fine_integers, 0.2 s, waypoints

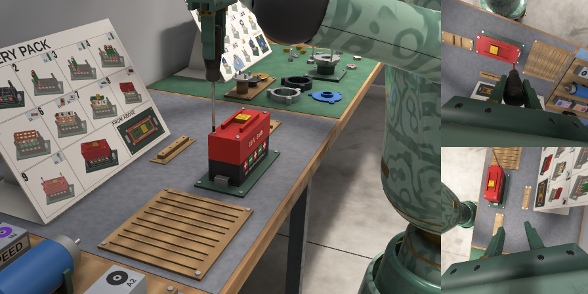R 532 -211 288, 0 42 -91, 100 0 0, 42. L 502 74 259, 1 1 -100, 29 96 1, 33. Base. Camera 426 915 467, 7 -90 -42, -100 -7 0
53224,-21056,28801,-19793,-19780,-4349,4158,50188,7384,25885,4667,30964,117,3340,0,0,0

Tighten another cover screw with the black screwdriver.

53303,-21067,28747,-19792,-19776,-4338,4158,50266,7429,25530,10374,29632,52,2349,-5,8,-2
